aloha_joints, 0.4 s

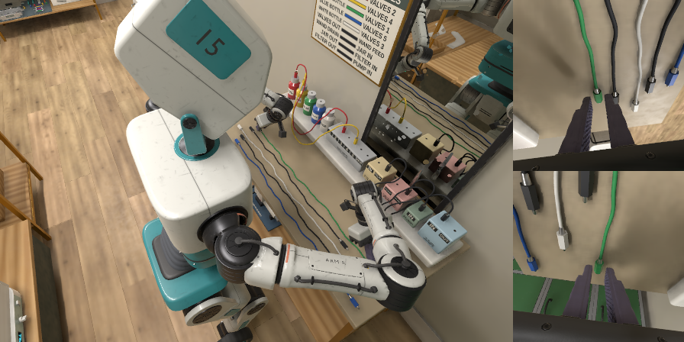R joints 87 41 -108 99 67 -101 -30, 457 -345 39, 0 -58 -82, 100 1 0, 20. L joints 86 46 -108 101 65 -100 -31, 447 376 39, -1 58 -82, -100 -1 0, 20. Torso joints 330. Base. Camera -33 -473 942, 29 55 -78, 88 -48 -1
[1.508, 0.803, -1.889, 1.762, 1.133, -1.753, -0.542, 0.16, 1.513, 0.711, -1.892, 1.725, 1.162, -1.758, -0.521, 0.16, 0.330, 0.000, 0.000, 0.000]

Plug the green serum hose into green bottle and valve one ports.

[1.467, 0.811, -1.903, 1.725, 1.101, -1.707, -0.545, 0.16, 1.473, 0.722, -1.910, 1.698, 1.122, -1.709, -0.530, 0.16, 0.330, 0.000, 0.000, 0.000]
